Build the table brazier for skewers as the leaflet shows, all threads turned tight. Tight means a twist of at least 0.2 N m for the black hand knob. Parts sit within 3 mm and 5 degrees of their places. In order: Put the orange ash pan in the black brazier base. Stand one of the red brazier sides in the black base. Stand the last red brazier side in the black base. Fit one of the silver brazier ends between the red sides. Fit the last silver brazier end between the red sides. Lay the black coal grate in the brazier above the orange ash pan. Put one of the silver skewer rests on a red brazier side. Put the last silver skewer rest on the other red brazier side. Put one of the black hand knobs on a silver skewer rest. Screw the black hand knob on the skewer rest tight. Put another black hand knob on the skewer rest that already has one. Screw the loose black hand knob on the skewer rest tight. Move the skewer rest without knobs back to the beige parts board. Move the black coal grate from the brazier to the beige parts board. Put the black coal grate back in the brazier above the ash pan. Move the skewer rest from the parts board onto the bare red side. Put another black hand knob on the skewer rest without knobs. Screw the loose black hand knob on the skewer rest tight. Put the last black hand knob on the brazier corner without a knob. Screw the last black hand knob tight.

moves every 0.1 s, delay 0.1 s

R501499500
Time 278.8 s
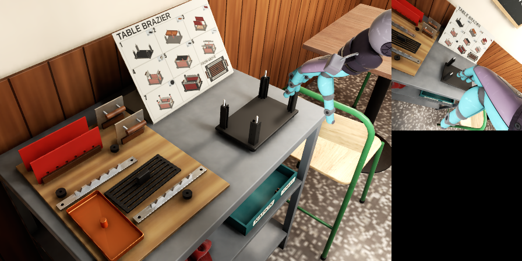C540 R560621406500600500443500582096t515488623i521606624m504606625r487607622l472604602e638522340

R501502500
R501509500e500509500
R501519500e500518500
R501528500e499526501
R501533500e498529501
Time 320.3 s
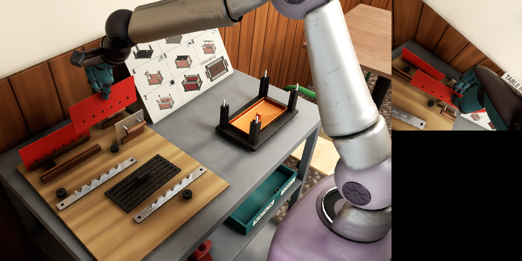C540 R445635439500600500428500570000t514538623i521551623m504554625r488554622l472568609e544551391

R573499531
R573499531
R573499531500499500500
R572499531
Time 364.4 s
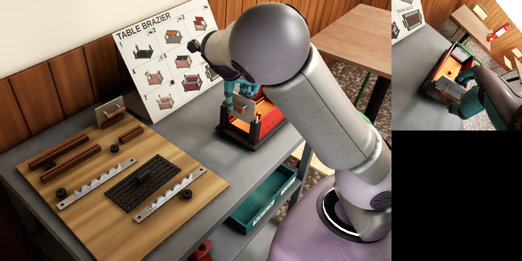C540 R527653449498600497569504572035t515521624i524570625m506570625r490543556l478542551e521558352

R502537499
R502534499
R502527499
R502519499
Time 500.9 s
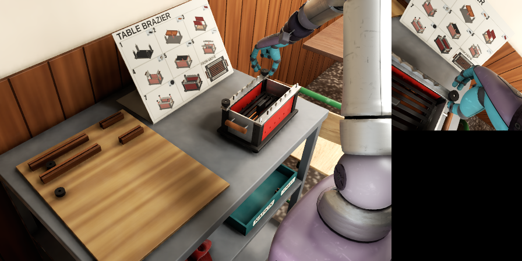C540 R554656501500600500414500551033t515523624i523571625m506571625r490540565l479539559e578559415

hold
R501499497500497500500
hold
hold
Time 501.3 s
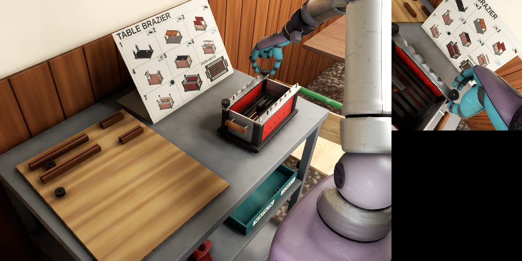C540 R555656501499600500408499540033t515523624i523571625m506571625r490541565l479539559e579561417

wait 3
R500499499t500504500i500496500m500495500
R499499499
Ri500496500m500495500
Rt500503500i500496500m500495500
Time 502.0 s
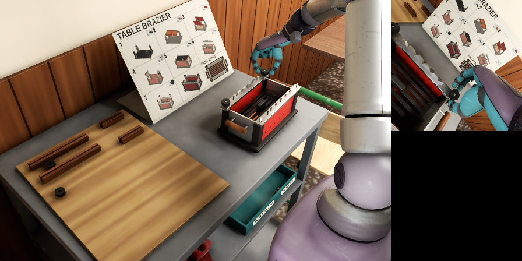C540 R555656500500600500408500540026t515526624i523567625m506566625r490541565l479539559e579561417

R500499499500501500500i500496500m500495500
Rt500500501i500496500m500495500
Rt500498500i500496500m501500500
R500499498500501500500t500498500i500496500m500501499
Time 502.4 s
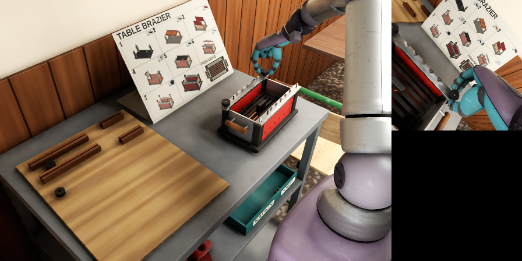C540 R554656500500600500409500540022t515525624i523562625m507563626r490541565l479539559e579560416

Ri500495500
R501499498500502500500t501514497i499495498m499493497r500500499
R501499499500507500500t503527492i498489495m499486495r500500497l500500497
R501499499500512500500t504535486i497484493m499482493l501500497
R500499499501517500500t502526491i498487495m500487495r500500497
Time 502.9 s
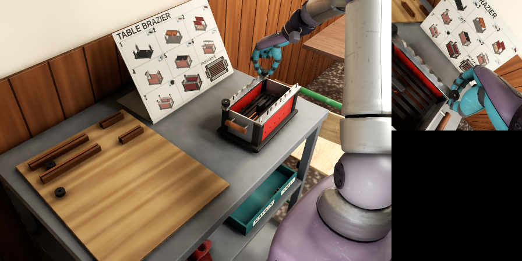C540 R554656500500600500410500544017t515529624i523561625m506562625r490541564l478539558e578560415

R500499499501519500500t502522492i499489496m500488495r500500497l501501498e488490489
R500499500501520500500t504525491i498488496m500487494l500500498
R500499500500521500500t505529489i498487495m499485493r499500497l500500498
R500499500500521500500t507532487i497486495m499483492r499500497l500500498
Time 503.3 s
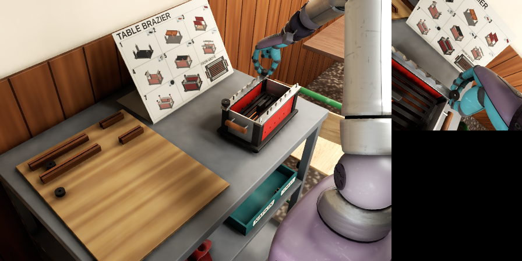C540 R554656500500600500420500560017t512529624i524560625m506562625r491540560l479540555e575557412

R500499500500520500500l500501498
R501499500500515500500r500501498l500501498
R501499500t511533486r500501498l500501498
hold
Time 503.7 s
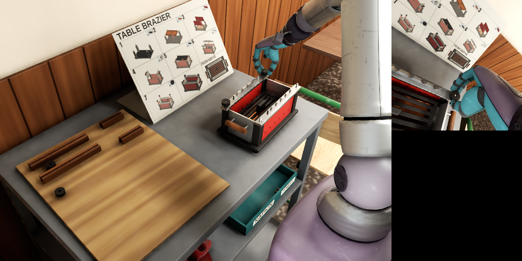C540 R554656500500600500433500574016t509529624i523558625m506562625r490541558l478541552e572555409

hold
Rt513533486m499482491r500502499l500501499
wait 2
Rt514533486
hold
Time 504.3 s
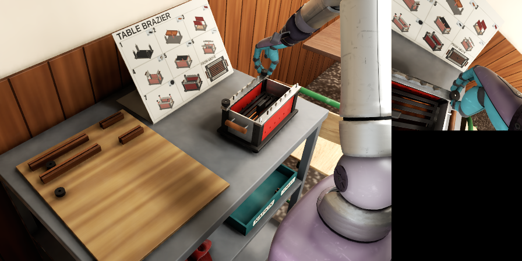C540 R554656500500600500435500576016t509529624i523558625m507562625r490543556l478542551e572555409

Rt515533486
hold
R501499500
Rt515534485
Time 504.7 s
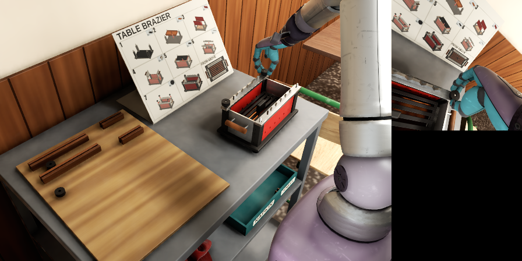C540 R554656500500600500435500576016t511529624i524559625m507562625r490543556l478542551e572555409

hold
R501499500500501500500
R501499500500505500500
R501499500500508500500
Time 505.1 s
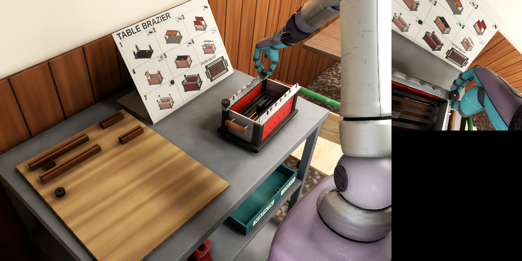C540 R554656500500600500435500576017t513529624i524559625m507562625r490543556l478542551e572555409

R501499500500508500500
hold
hold
Rt514534485i497486494m498481490
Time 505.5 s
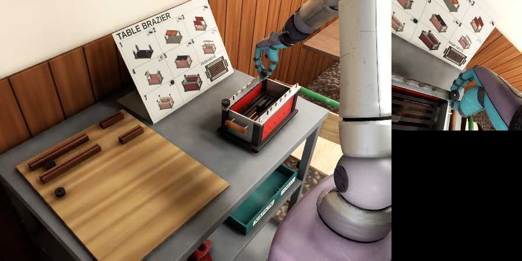C540 R554656500500600500440500580017t513529624i524559625m507562625r490543556l478542551e571554408

hold
hold
hold
hold
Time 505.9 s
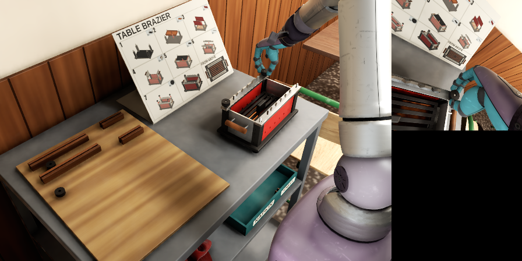C540 R554656501500600500440500580017t513529624i524559625m507562625r490543556l478542551e571554408

hold
Rt508518495i499493498m499490496
Rt499500500i500499500m500499500
Rt500498500i500502500m500502500
Rt500496500i500504500m500504500
Rt502494500i500509500m500508500r500499502l500499501
Rt503495500i500510500r500497503l501497503
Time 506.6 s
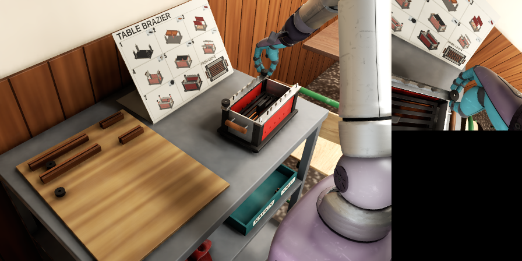C540 R555656501500600500441500580024t513525624i524563625m507565625r490543556l478542551e571554408

Rt502498500i499507500m499504500r500498506l500499504
Rt501501500i499502500r500499504l501498504
Rl501499506
R500498498r500501504
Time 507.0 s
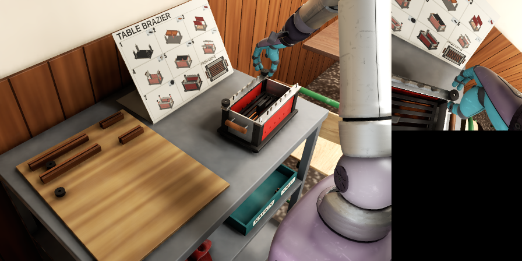C540 R555656501500600500441500581034t515522624i524571625m506570625r490540561l478540555e571554408

R500492498l500501503
R500481497r500500502l500500501
R502475485501498500500r500500502
R504476466500494500500r500499501
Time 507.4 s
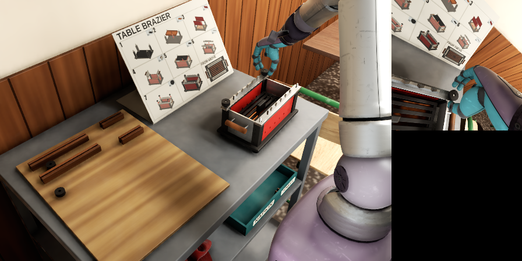C540 R554653500500600500441500580032t515523624i523570625m506570625r490541565l478539559e570552406

R507482446500491500500
R508490432500488500500r500499501
R508495425500487500500
R508499423500486500500
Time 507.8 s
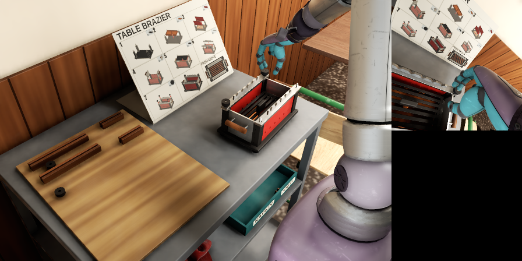C540 R557648485500600500434500575032t515523624i523570625m506570625r490540566l479539559e575545393

R507500430500487500500
R506502442500489500500
R504502458
R503502475499496500500
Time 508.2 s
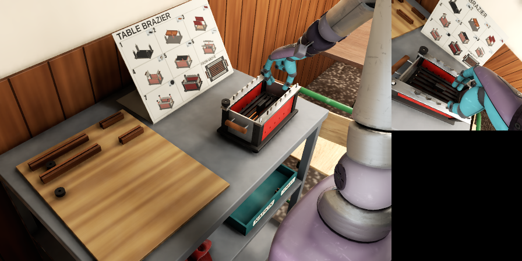C540 R559648465500600501424499565032t515523624i523570625m506570625r490540566l479539559e577540380

hold
R501500496
hold
hold
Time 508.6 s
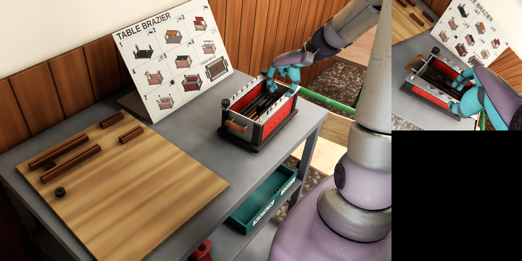C540 R559649461500600500423500564032t515523624i523570625m506570625r490540566l479539559e577540379

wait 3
R501499500
hold
hold
R501505500500499500500t500505500i500496500m500495500
R501511500
R501515500i500496500
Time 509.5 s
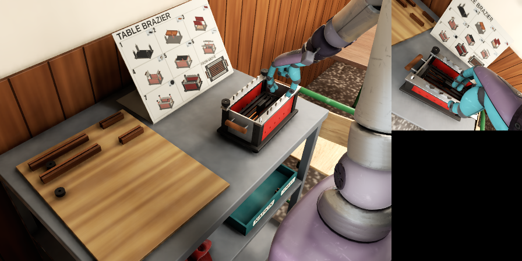C540 R560649461500600500423500563028t515525624i523568625m506568625r490540566l479539559e577540379

R501517499t501507499i500497500m500497499r500501499
R501517499t500499500i501500500m500499500r500501500
R501516499t500508498i500496499m500496499r500500499l500501499
R500512499t499498501i501500500m500501501r500500501l500500501
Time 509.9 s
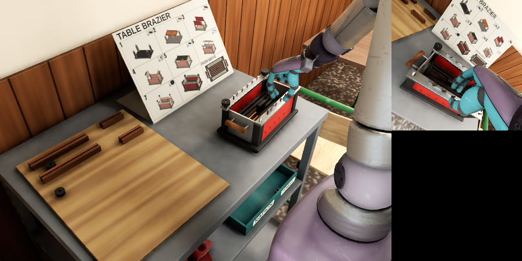C540 R560654461500600500422500563020t515530624i524565625m506565625r490541566l479539559e578541383

Ri500501500l500500501
Rt500496501i500502501
Rm500501500
hold
hold
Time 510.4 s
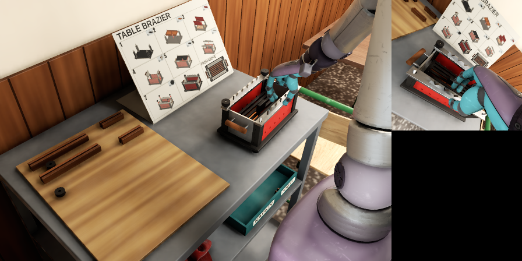C540 R560657461500600500422500563022t515529624i524566626m506565625r490540567l478539560e578542385

Rt502515499i498492499m498492500
hold
Ri498492499m498492500
Rt500506499i499491498
Rt500508498i499492498
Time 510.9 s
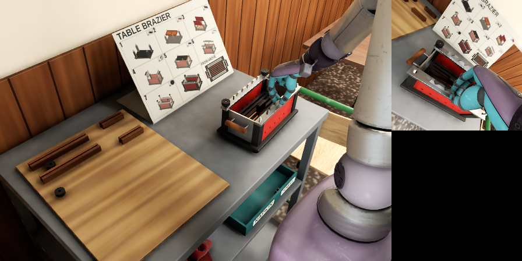C540 R560657461500600500422500563003t517540624i522558625m504558626r490540567l478539560e578542385

Rt500510496i499490497m500497499
Rt500513494i498489496m500496498
Rt500515493i498488495m501495498
Rt501518492i499486494m501494498
Rt501520492
Rt502523491
hold
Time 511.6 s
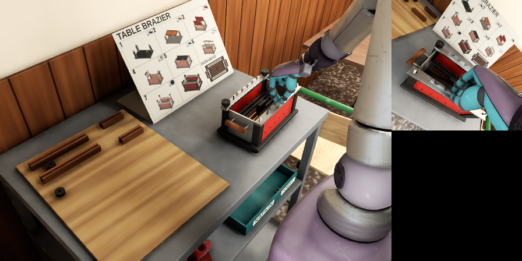C540 R560657461500600500422500563000t515541624i521555625m504556626r490540567l478539560e578542385

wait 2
R500496500
R500492500
R500489500
R501486499
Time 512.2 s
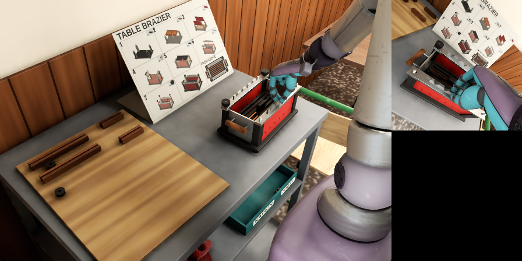C540 R560655461500600500422500563000t515541624i521555625m504556626r490540567l478539560e578542384

R500485499
R500485499t500496501i500498499m499501500
R500485499
R501486500m500501500
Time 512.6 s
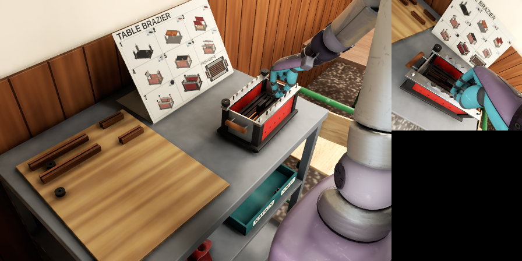C540 R560651461500600500422500563000t512545622i521552624m504555625r490540567l478539560e578541381

R501490499
hold
hold
hold
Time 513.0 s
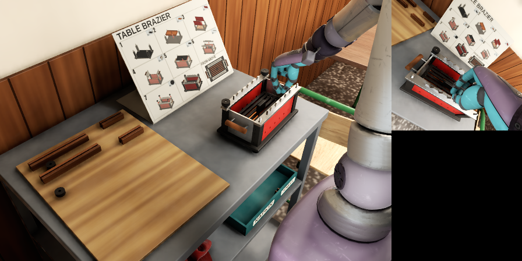C540 R560648461500600500422500563000t512544623i521552623m504556626r490540567l478539560e577540379

R502500501t503493502i501502501m501501500
R502501502500501500500t503480502i502516502m502514500
R502502502t503479502i502515502m502516500
R502504502t501485500i502516501
R501506500
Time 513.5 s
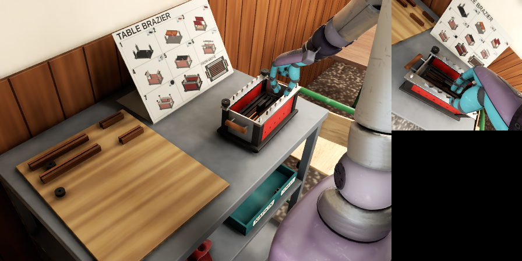C540 R560649461500600500423500564026t515525625i523565625m506569626r490540567l478539560e577540380

R501508500
R500510499i500502500
R500511499
R500512499
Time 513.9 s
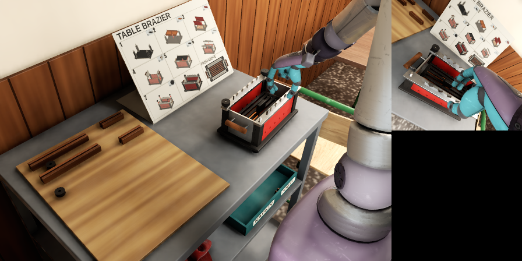C540 R560651462500600500423500564035t515522624i524571626m506572626r490540567l478539560e578541382

R501513499
R501513500
R500513499
R500512500
